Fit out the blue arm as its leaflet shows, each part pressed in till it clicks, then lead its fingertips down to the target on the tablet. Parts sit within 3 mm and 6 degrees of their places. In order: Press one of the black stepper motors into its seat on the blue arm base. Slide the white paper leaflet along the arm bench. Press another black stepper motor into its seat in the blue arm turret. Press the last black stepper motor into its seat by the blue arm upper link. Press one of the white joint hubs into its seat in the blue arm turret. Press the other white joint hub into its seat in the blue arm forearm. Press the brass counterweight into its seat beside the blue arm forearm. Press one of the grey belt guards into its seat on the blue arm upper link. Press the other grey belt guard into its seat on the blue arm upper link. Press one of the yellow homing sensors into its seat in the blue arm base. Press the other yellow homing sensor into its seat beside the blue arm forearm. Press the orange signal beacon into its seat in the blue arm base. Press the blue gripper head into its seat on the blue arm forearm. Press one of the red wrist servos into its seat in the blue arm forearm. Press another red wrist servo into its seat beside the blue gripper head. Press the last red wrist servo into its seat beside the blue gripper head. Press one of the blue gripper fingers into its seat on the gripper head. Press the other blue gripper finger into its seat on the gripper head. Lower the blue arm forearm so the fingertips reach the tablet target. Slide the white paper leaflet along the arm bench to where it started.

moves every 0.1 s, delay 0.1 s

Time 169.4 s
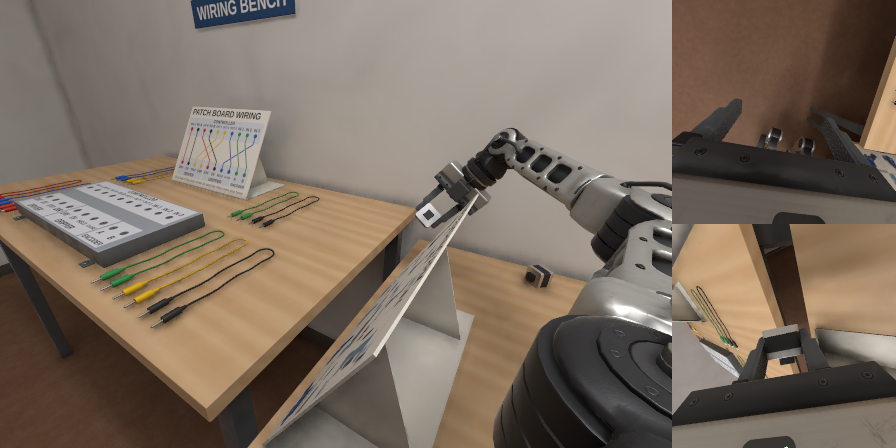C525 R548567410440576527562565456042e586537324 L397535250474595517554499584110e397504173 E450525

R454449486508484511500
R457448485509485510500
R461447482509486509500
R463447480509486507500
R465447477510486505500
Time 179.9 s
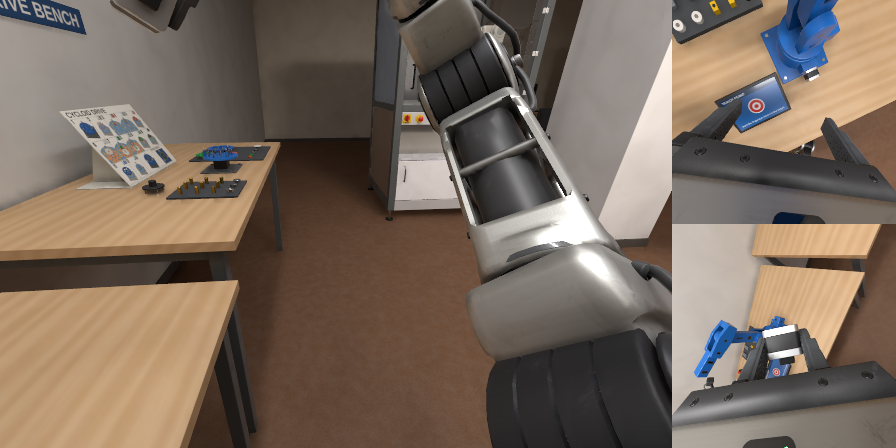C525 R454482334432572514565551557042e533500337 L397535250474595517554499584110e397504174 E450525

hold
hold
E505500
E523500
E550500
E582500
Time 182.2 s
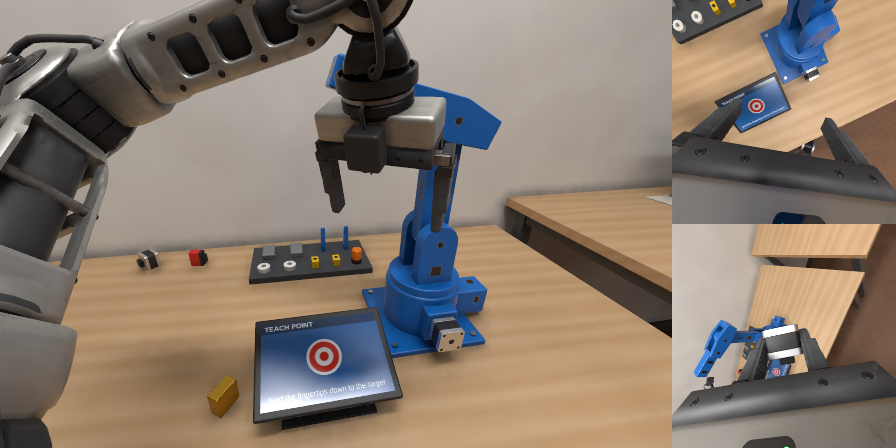C525 R602482282508572569562551440042e611500203 L514535332515595528589499454110e437504325 E535525

R497519504495496499500
R492532509495493499500
R488542513497489500500
R481548518504484499500
R476550522513479496500
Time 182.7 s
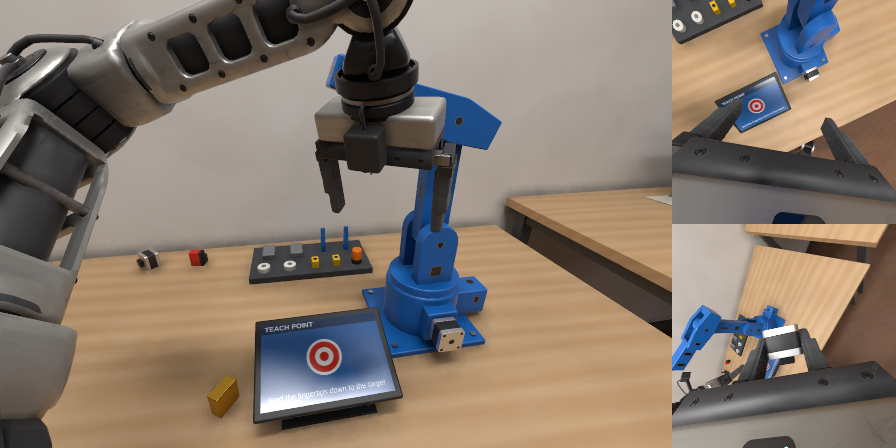C525 R598498287500576565570546446042e614506204 L514535332515595528589499454110e437504325 E535525

R473546522519478493500
R471541522523479490500
R470536521525480487500
R469533519525481485500
R468531517525482484500e502524487
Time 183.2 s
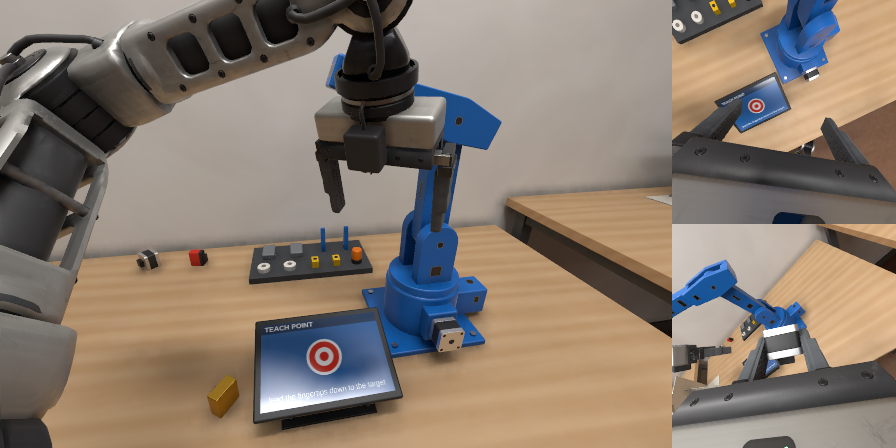C525 R585519298484552584589545489042e620527195 L514535332515595528589499454110e437504325 E535525

R467530517526483483500e501524495
R465530516526483483500e501527503 Le500500500
R462530516525483484500e500531512
R459530515525482485500e498533519
R456531513525480485500 L500501499
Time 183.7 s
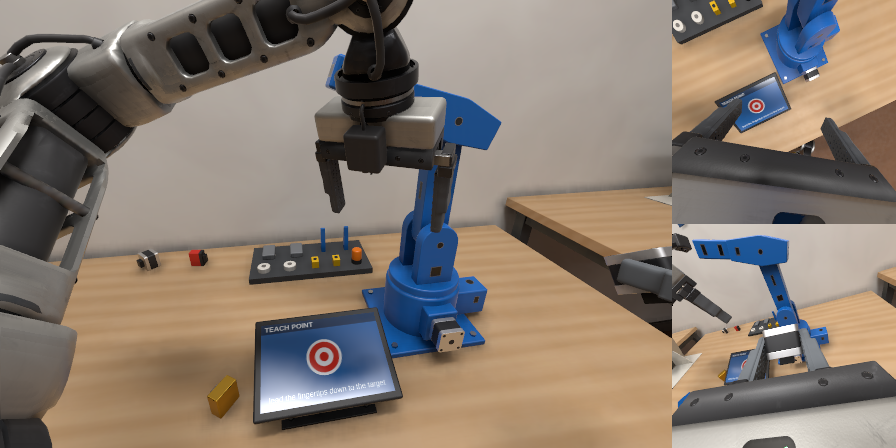C525 R565537308463515592593507536042e621542195 L514535332515595528589499454110e437504325 E535525

R455531512524479486500 L501507496498500499500
R454531512523478488500 L502512492496501498476
R452531510521476490500 L503514489490504498500
R453530508518474491500 L504513488483507498460
R457528506514474492500e488477554 L509515487476511499500
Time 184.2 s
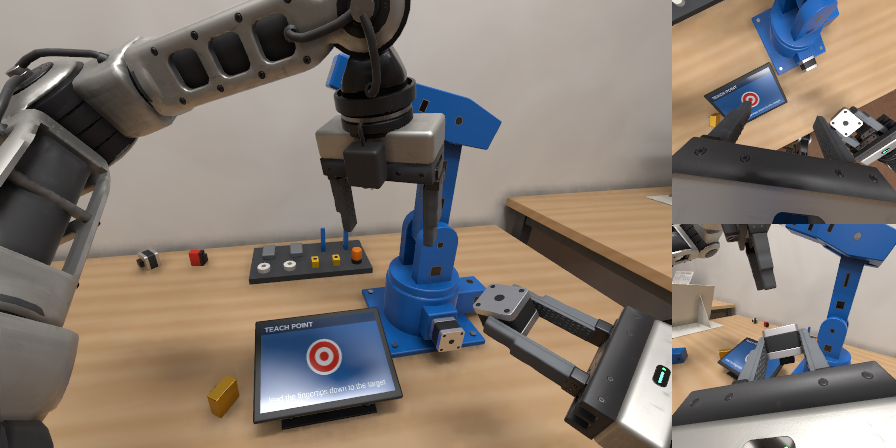C525 R540554314430491570569467564042e618552212 L515539328518597517587492451071e436507326 E535525

R463524504510475493500e484475552 L514517486471514500490
R474517501506481495500e484477541 L519521484471515502500
R484511500502488496500e488483526 L520523484474513502500
R493504500501494498500e494490512 L515522486482509501500
R497500500 L509519489489505501500
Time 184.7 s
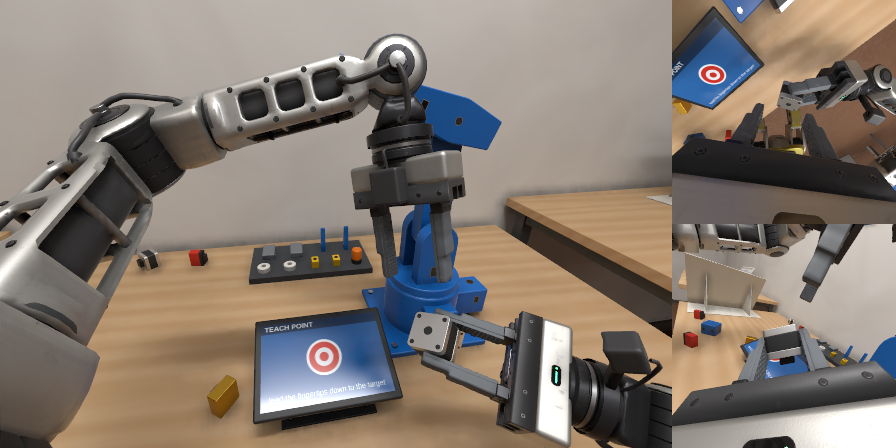C525 R525565315409492541539451578042e611542235 L523550320514593466575467442055e444516332 E535525

L504511494495503500500
L502504498
hold
hold
L500507498
L501514494
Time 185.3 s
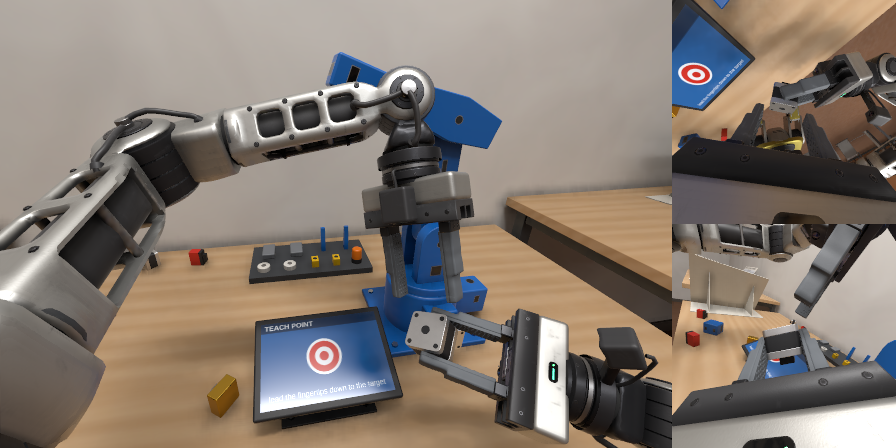C525 R525564315409492540539451578042e610540236 L525554318513590459572463441055e447519333 E535525

L502522491
L503526489e501507502
L503524490e501504501
L503517492501500500500e501504501
L502509496e502504501
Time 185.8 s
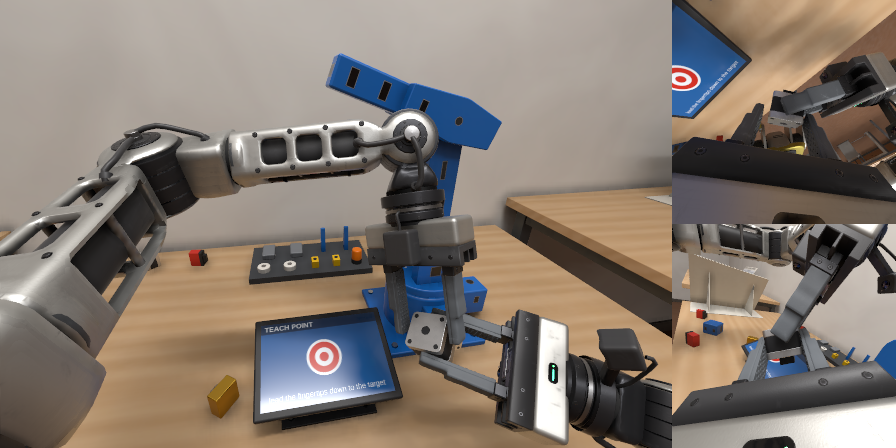C525 R525564315409492540539451578042e610541236 L526565314513591459572464441055e447523334 E535525

L501503498e501500500
Le500500500
L500499500500500500475
hold
hold
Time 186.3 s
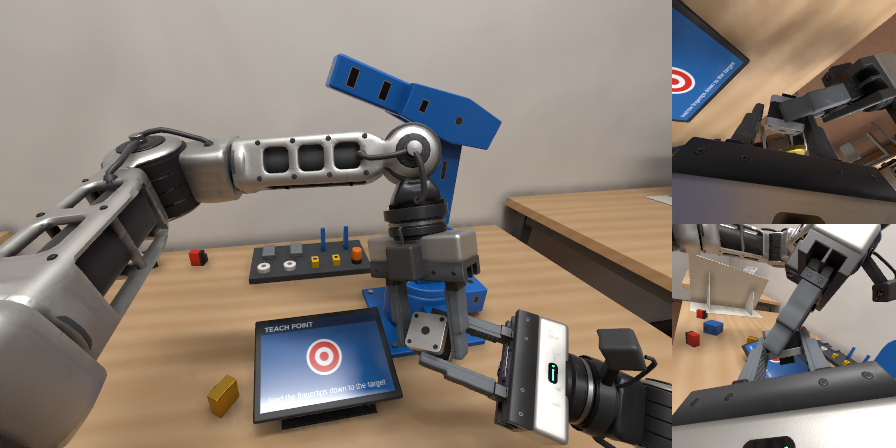C525 R525564315409492540539451578042e610541236 L526567312513591460572464441055e448524334 E535525

hold
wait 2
R500500500499500500510
hold
R500500500500500500500
hold
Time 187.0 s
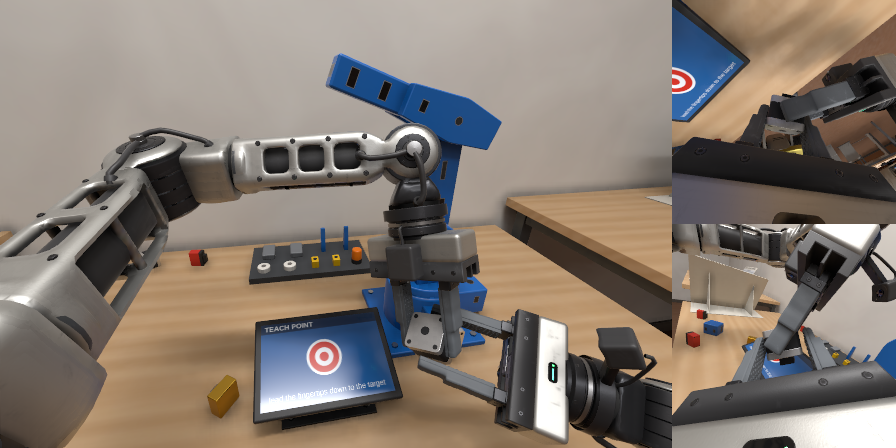C525 R525564315409492540539452578052e610540236 L526567312513591460572464441042e448524334 E535525

R504501498
R512501495
R519501492
R522502490
R525500491499502501500
R530495495497506501500
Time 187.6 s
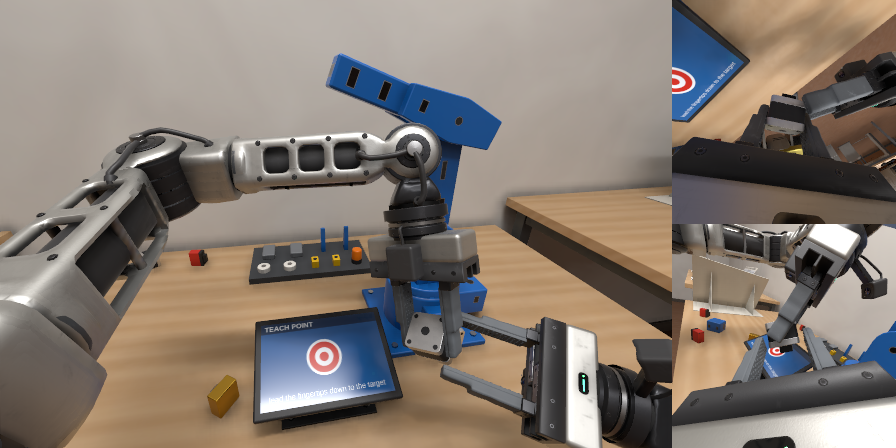C525 R532565312409492540539451578052e613539232 L526567312513591460572464441042e448524334 E535525

R540492503493513501500
R552493513488521500500
R562500519486526500500 L501501504501499500500
R567508519486527500500 L504504512504498498500
R566516515488526500500 L506507520509496496500
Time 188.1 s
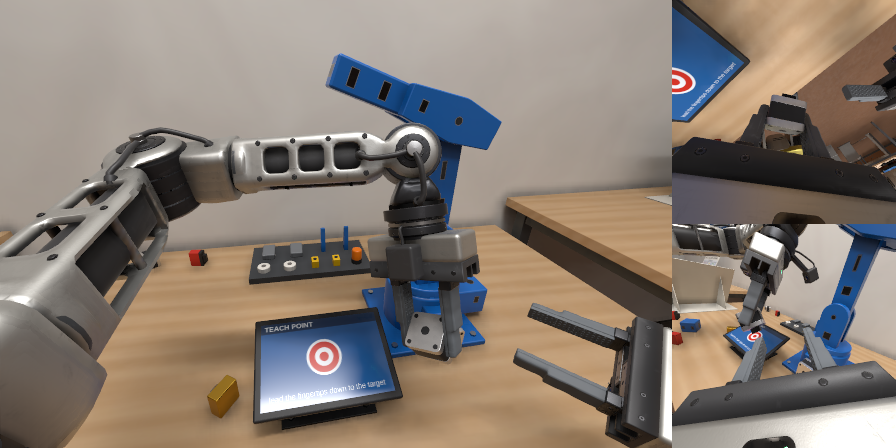C525 R556563316424499565561463570052e619534217 L527568313513591461573464441042e448524334 E535525

R561519510490523500500 L505508526516491495500
R550518505492517499500 L504508529521485495500
R536514501494512499500 L505508530523480495500
R521508500496507499500 L507507529524477496500
R509504500 L509505528523475497500e507486498
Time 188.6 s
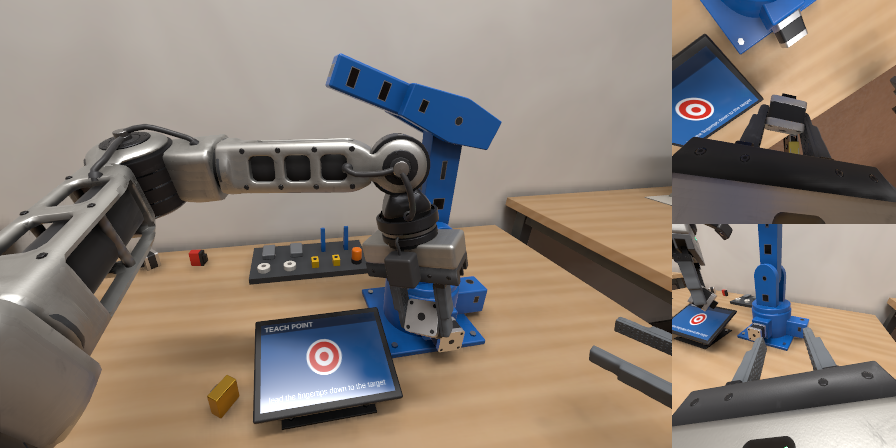C525 R584571320452513587583474549052e621535207 L529572327525597493582475448042e444522333 E535525

R502501500500501500500 L510504527522473497500e517484498
L512504527521472497500e526488499
L514504527521472499500
L516503528522473500500
L517503527522475503500
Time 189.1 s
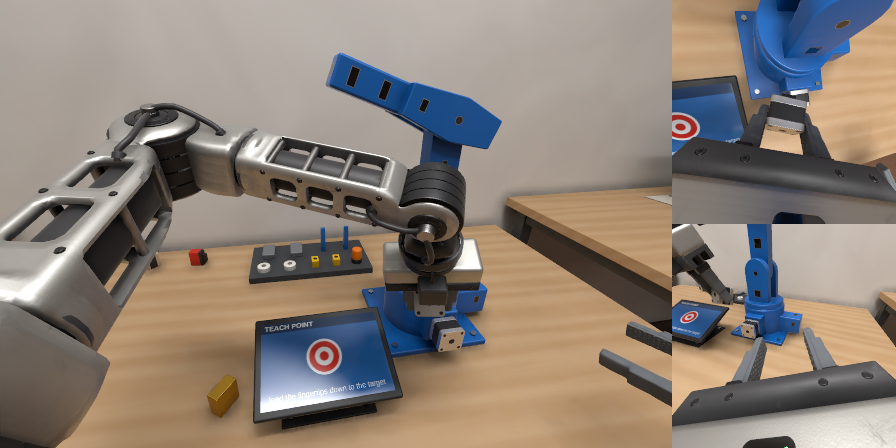C525 R587572320455515588584474547052e621535206 L535575341519588543598485486042e455516333 E535525

L519504525520478507500
L518503520514483509500
L514502513508490509500
L507501507503496507500
hold
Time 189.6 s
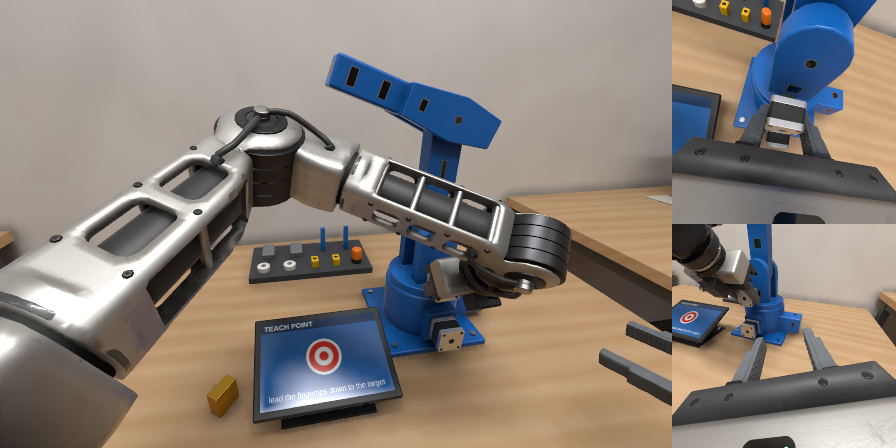C525 R587572320455515588584474547052e621535206 L544576353491572569598496517042e481516328 E535525

L500500500
L500499499500500501500
hold
hold
L501499501500499500500
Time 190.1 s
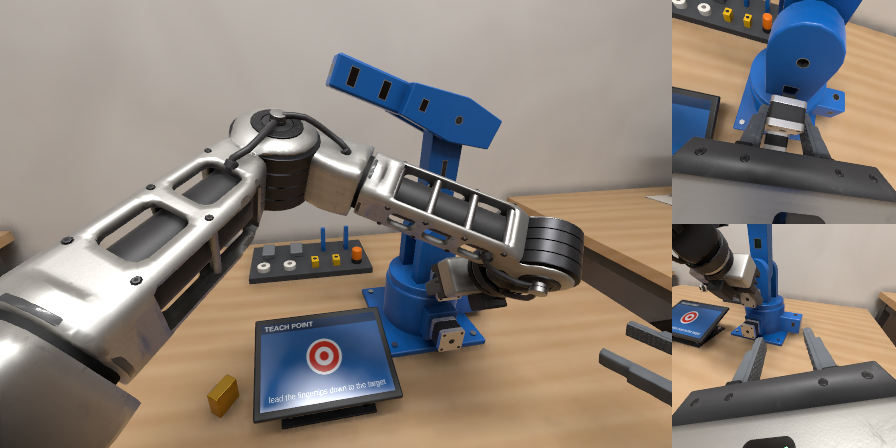C525 R587572320455515588584474547052e621535206 L545577354488571569598500518042e483517327 E535525

L501499502
L501499502501499501500
L500500503
L500500504
L499499505
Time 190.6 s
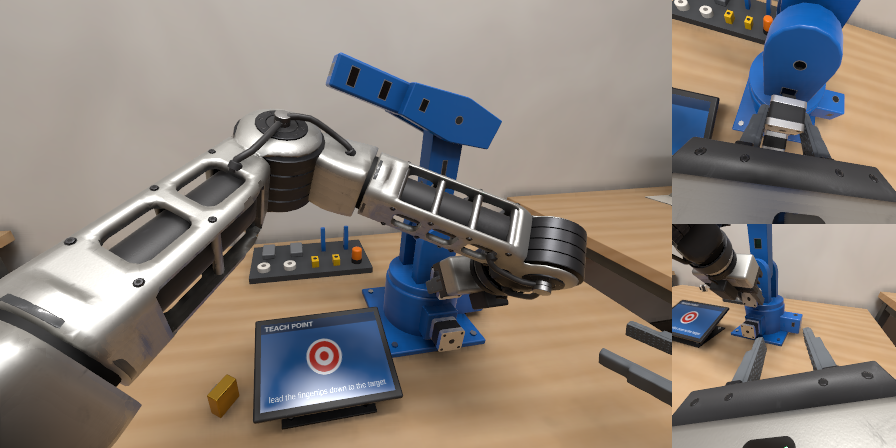C525 R587572320455515588584474547052e621535206 L545577355486570570598501519042e485517327 E535525

L499499505
L499499506
L499499506
L499499506
L499499508
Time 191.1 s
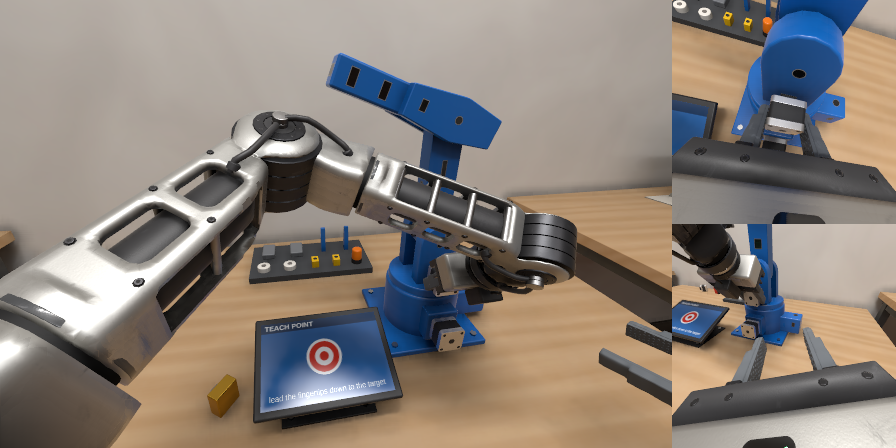C525 R587572320455514588584474547052e621535206 L545577357486571569598501519042e484517327 E535525

L500500500500500500500
L501500495
hold
hold
hold
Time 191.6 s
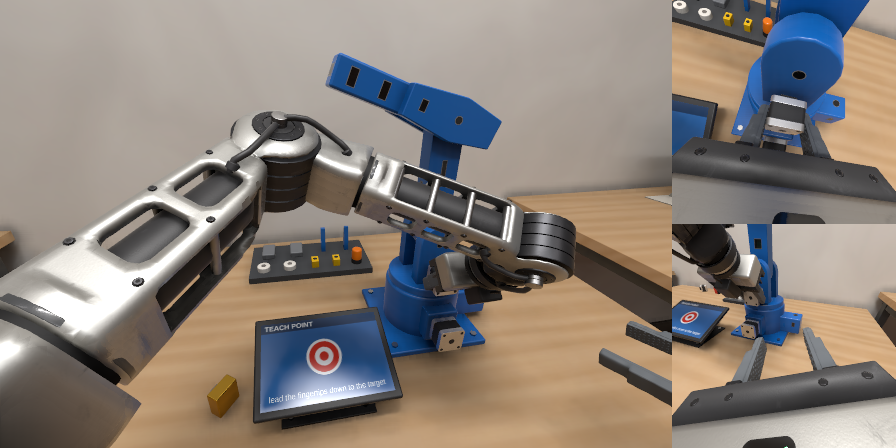C525 R587572320455515588584474547052e621535206 L544577357486571569598501519042e484517327 E535525

hold
L500499503
L499499506
L499499508
L499500509
L498499512
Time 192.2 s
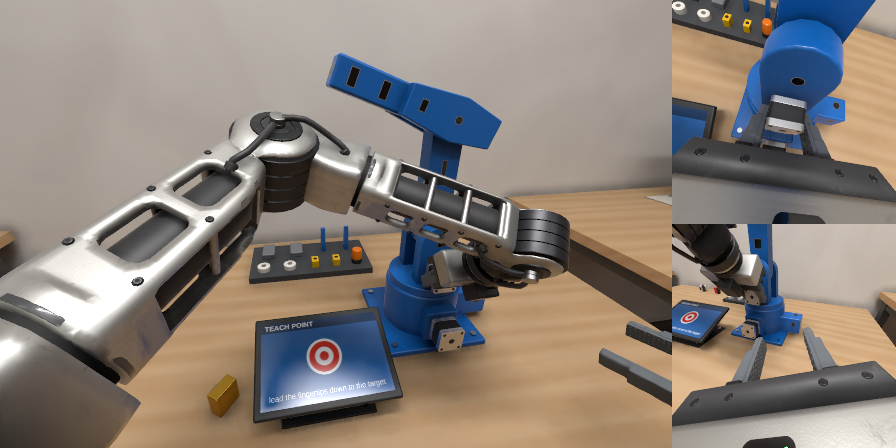C525 R587572320455515588584474547052e621535206 L544577359486571569598501519042e483517328 E535525

L498500513
L499500509
L500499505502499499500
L500499504
hold
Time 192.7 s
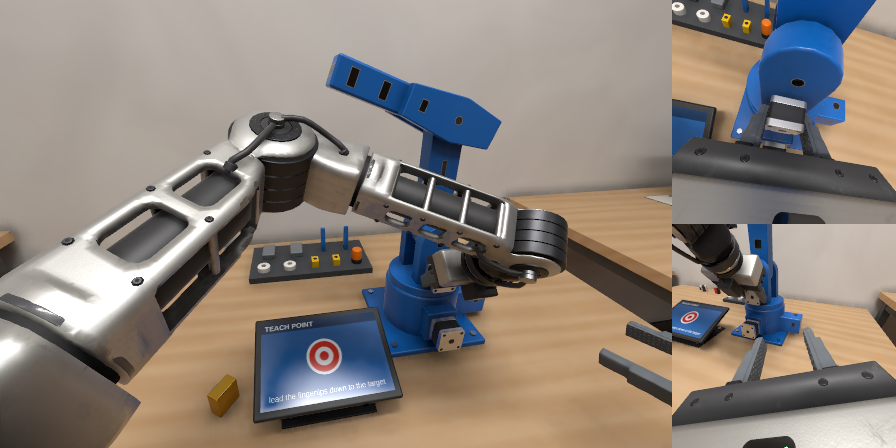C525 R587572320455514588584474547052e621535206 L544577359486571569598501519042e483517328 E535525

hold
L500499501
L501499498
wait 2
L501499498501499499510
L501499497501499499508
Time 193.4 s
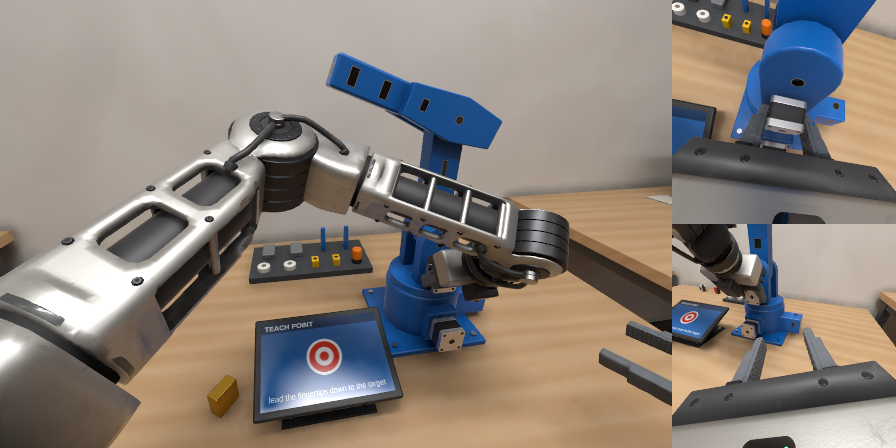C525 R587572320455515588584474547052e621535206 L544577359486571569598501519042e483517327 E535525

hold
L501498492
L503495485
L504493479
L502494478
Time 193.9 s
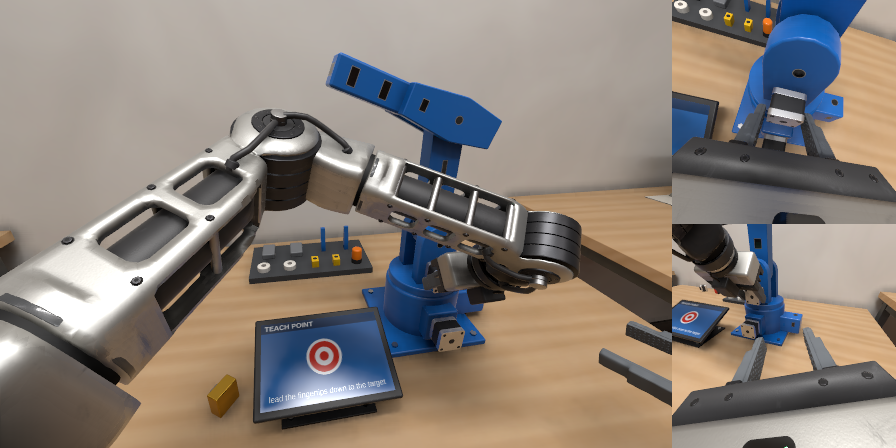C525 R587572320455515588584474547052e621535206 L545575355486570570598500519050e484516327 E535525

L492497479498500501500
L479500483496500502500
L461502489494498501500
L448502495493497500500
L441501504494494499500
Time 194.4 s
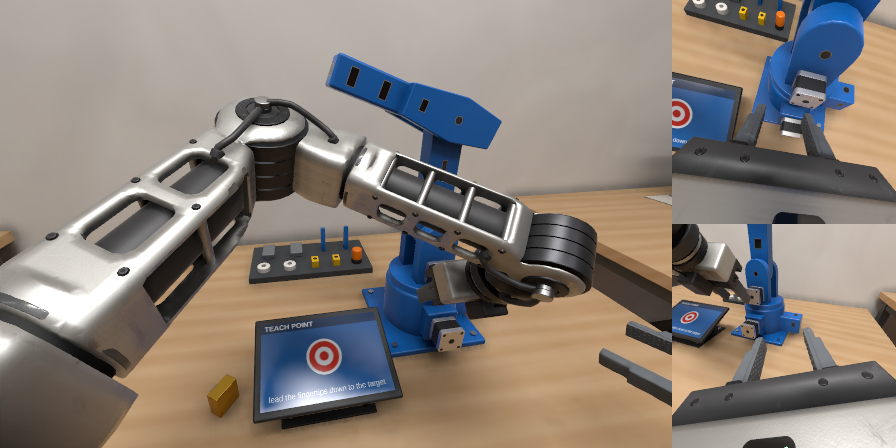C525 R587572320455514588584474547052e621535206 L537574345485573566598502520050e478514328 E535525

L439501512496492498503
L439502519498490497500
L440502525499489497503
L442503529500488498500
L444505532501488499500e451510493
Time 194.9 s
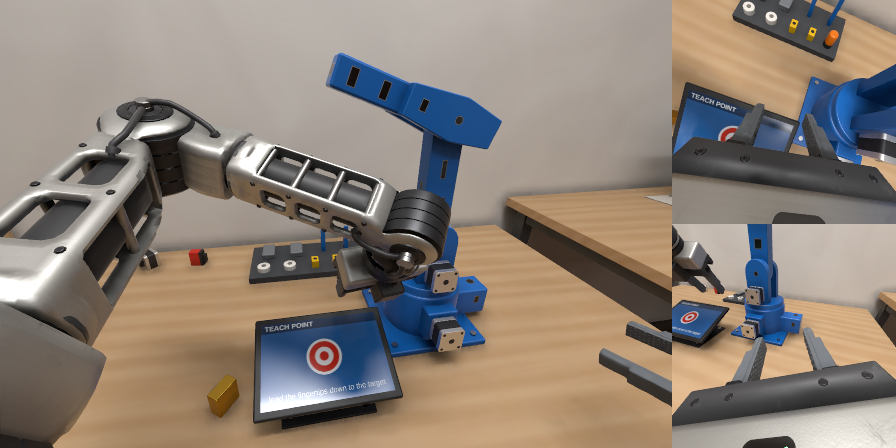C525 R587572320455514588584474547052e621535206 L505575352480578559594499534054e447515332 E535525

L446507533501488499500e455509490
L447508534501488500503
L447508535502489500500
L447509536502489501500
L447510535502490501500
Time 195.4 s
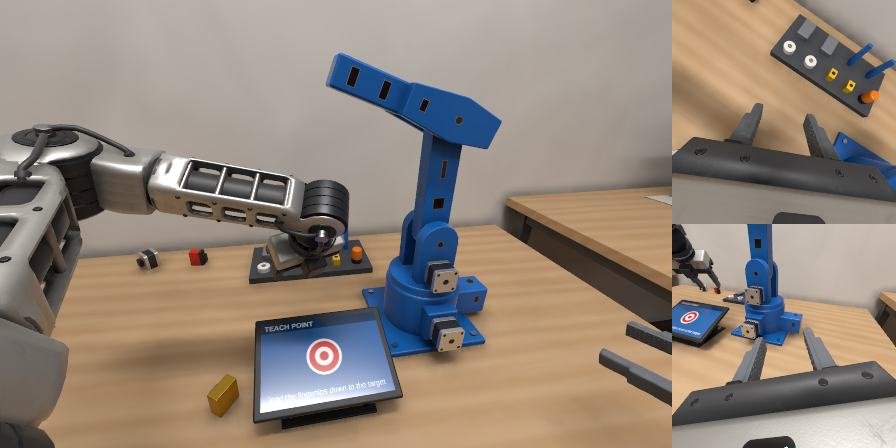C525 R587572320455515588584474547052e621535206 L476578370469578555585497553057e424522327 E535525

L448511534503491501500
L447511534503491502500
L447510533503491502503
L446510531503492503500
L444510530503493503500
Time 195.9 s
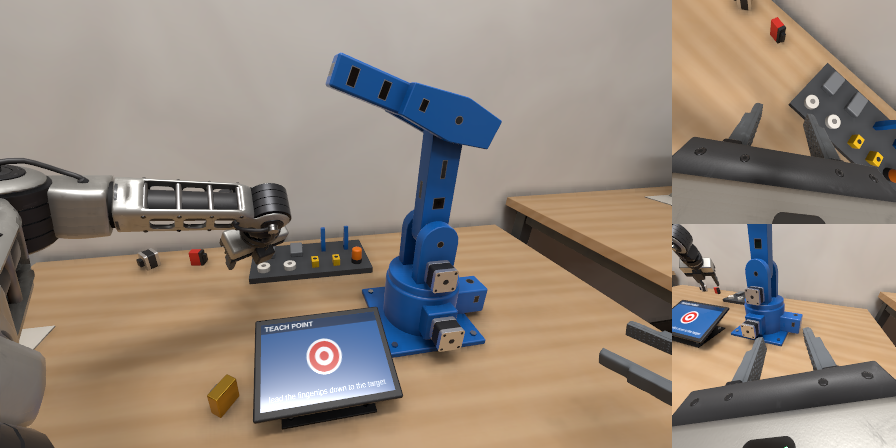C525 R587572320455515588584474547052e621535206 L448584388458575551574496567060e412529321 E535525

L444510529503494503500
L443509527504495504500
L442507525504495505500
L441506523504495505503
L441506522504495505500
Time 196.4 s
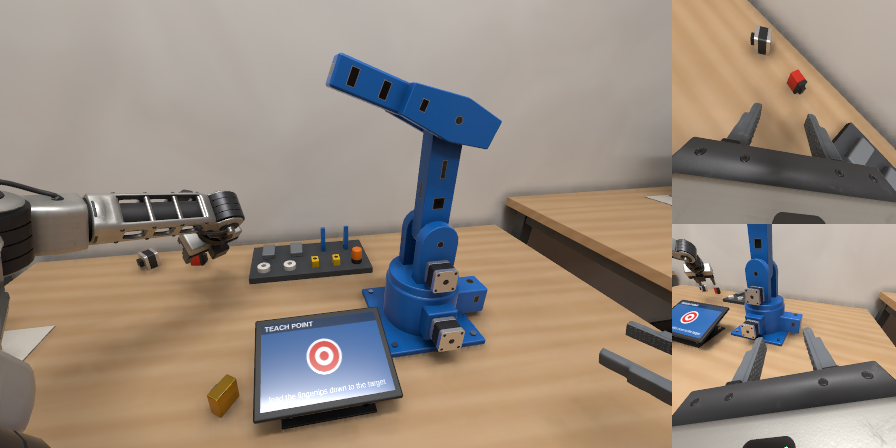C525 R587572320455515588584474547052e621535206 L417589403447568550566497575060e407534318 E535525

L441505520504496506500
L445504518503497506500
L451504515503498506500
L465505512503499504500
L477505509502499503500
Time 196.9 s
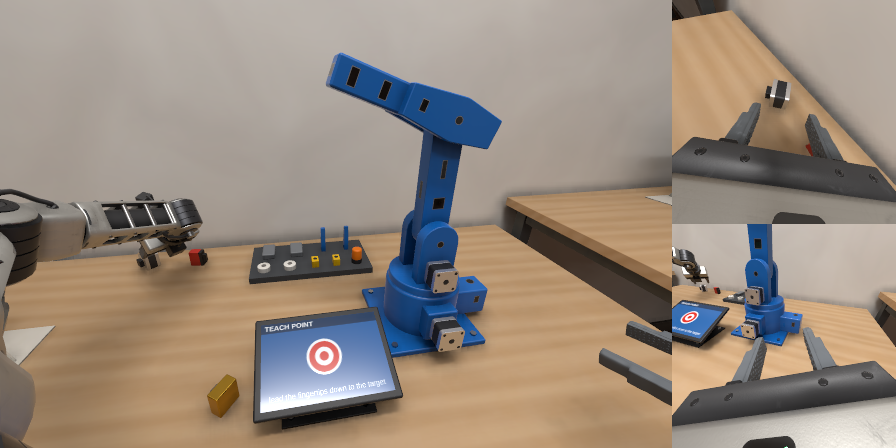C525 R587572320455515588584474547052e621535206 L386592412436560549561499580063e408536318 E535525

L491503506
L498501502
hold
hold
hold
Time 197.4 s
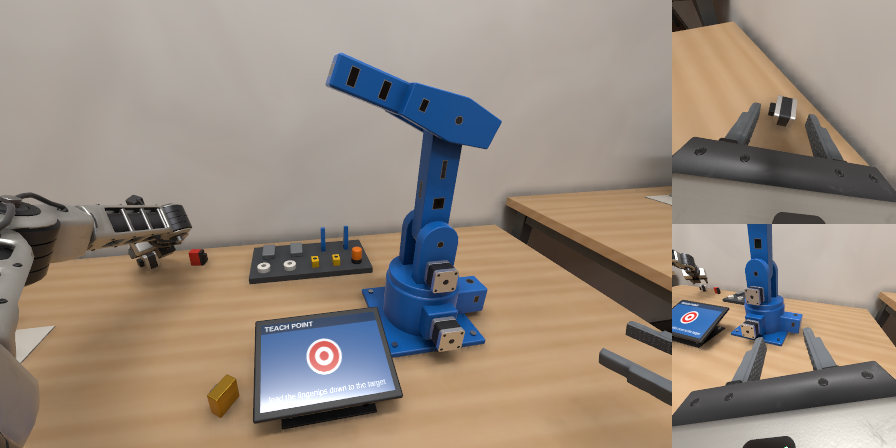C525 R587572320455515588584474547052e621535206 L380593415434557549560500580063e409537320 E535525

hold
L498506503500501500500
L494513505
L489520508500501500500
L487523510
L488521509500501500500
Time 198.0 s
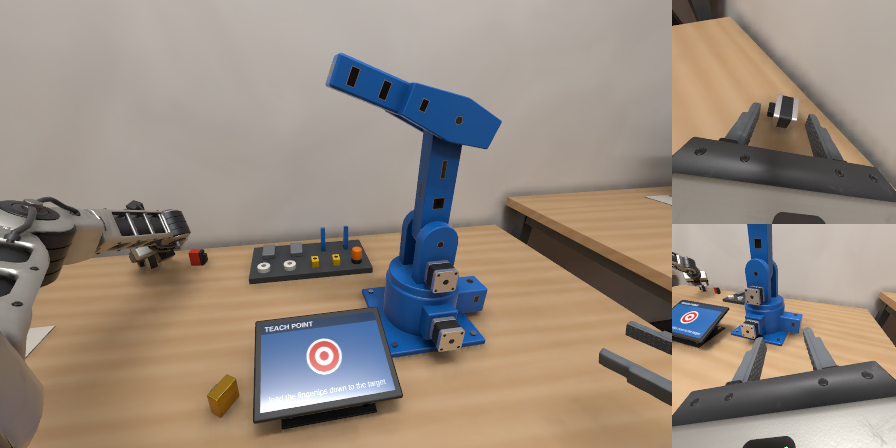C525 R587572320455515588584474547052e621535206 L377598417435557550561500580063e413540322 E535525

L491515507
L495508504
hold
hold
L500499500500500500469
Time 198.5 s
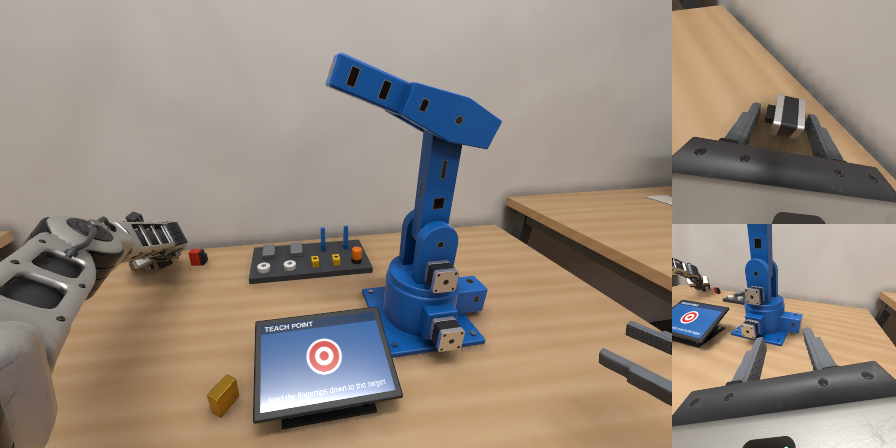C525 R587572320455515588584474547052e621535206 L373605420435557551561500579063e420546326 E535525

hold
hold
hold
hold
L500497500
L500494500
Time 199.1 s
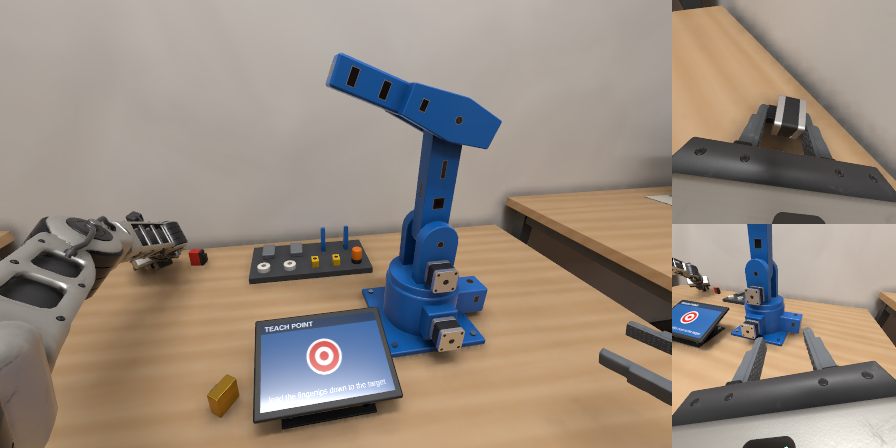C525 R587572320455515588584474547052e621535206 L373605420435557551561500579044e420546326 E535525

L499491499
L499490499
L500493500
hold
hold
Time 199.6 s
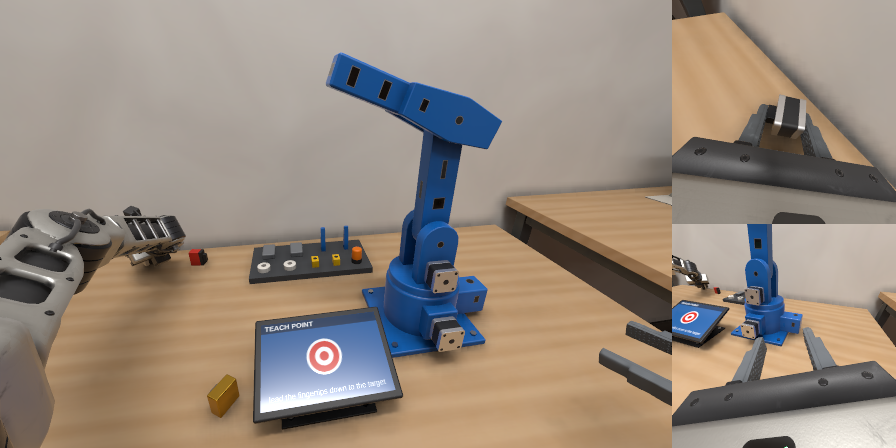C525 R587572320455515588584474547052e621535206 L373602419435557550561500579044e418543325 E535525

L500499500
R499499500500500501500 L500498500
R492495500501498504500 L502493501500502500500
R484489500503497509500 L505487501500505500500
R473481501506495516500 L512484500500510500500
R464475502509495522500 L521482499501514499500
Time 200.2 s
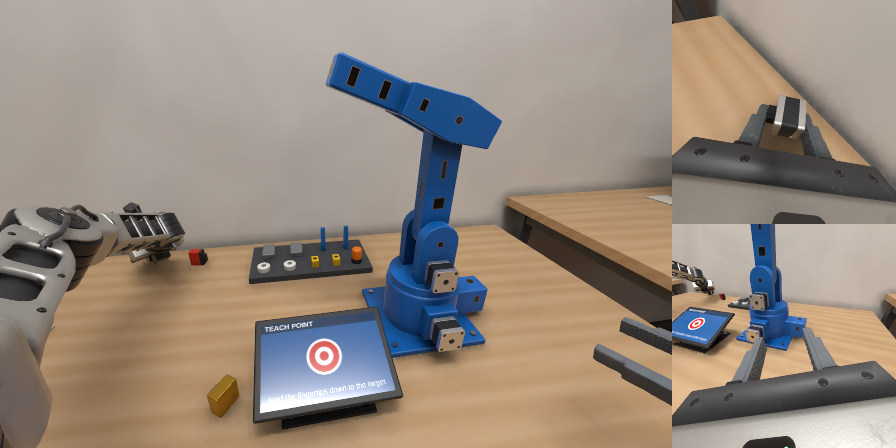C525 R583570320452510587585479549052e621536207 L374599420437557553564500577044e415541324 E535525

R458470503512497525500 L536479498503521499500
R458469503512500527500 L549476496504528500500
R462472503511502524500 L558475493506532500500
R468478504509504520500 L562476492508533500500
R471482505507506518500e484538517 L564478490509533501500
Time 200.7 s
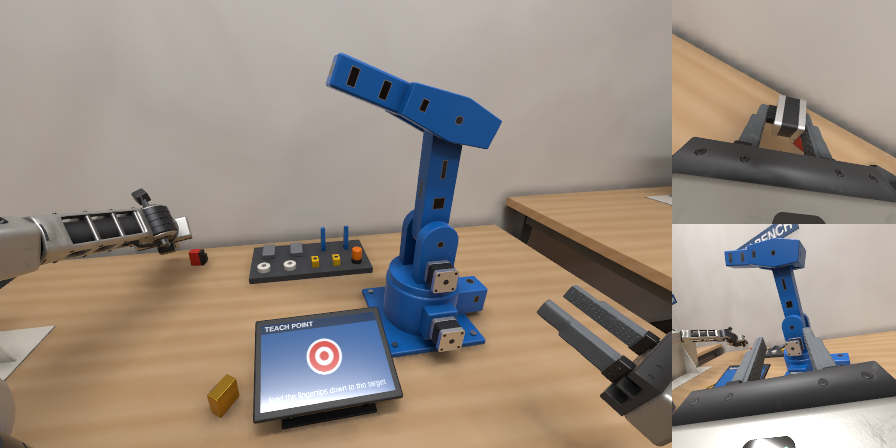C525 R563555322453472584586507551052e618554212 L395588418465554576590496544044e398539308 E535525

R472484506505508517500e481535521 L564478489510533501500
R471486507502510516500e479531525 L565479486511533500500
R471489508500511514503 L565479484512533500500
R470492510497512511500 L565479481513532499500
R469494511495512509500 L564480478514532499500
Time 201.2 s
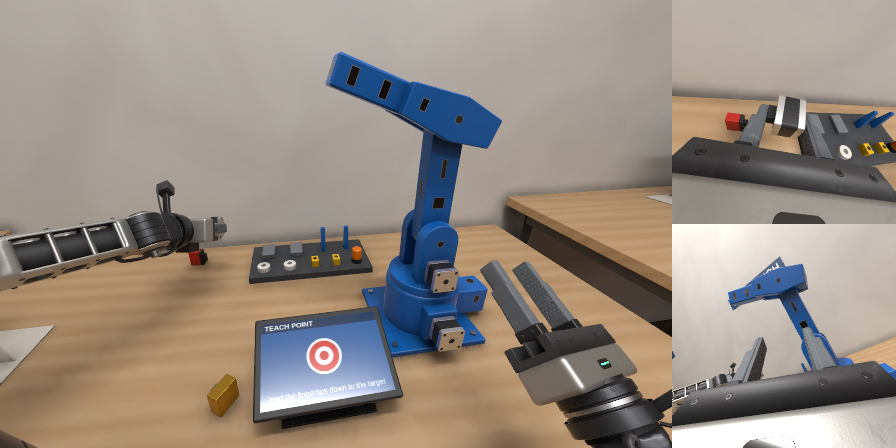C525 R549547325475456586587528540052e608572224 L425577412511540591599495491044e390542297 E535525

R466497513492512506500 L563480476515532498500
R465500515488512503500 L562480474516531497500e501502503
R462502518485511498500 L561479471516530495500
R462504520483510494500e462487543 L559478470517530494500
R471504520485507493500 L558480467517530494500
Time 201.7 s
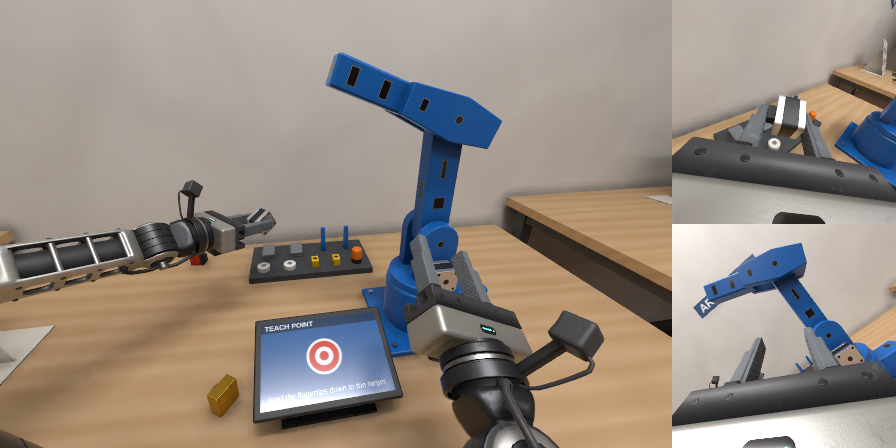C525 R529545333501470595590542512055e590576245 L462565398565512575575503434044e390542296 E535525

R483503517490504494500 L555481465517529492500
R494501510495502496500 L553481463516529491500
L551481463516529490500
L548481462516528488500
R500500500 L546481460515528487500
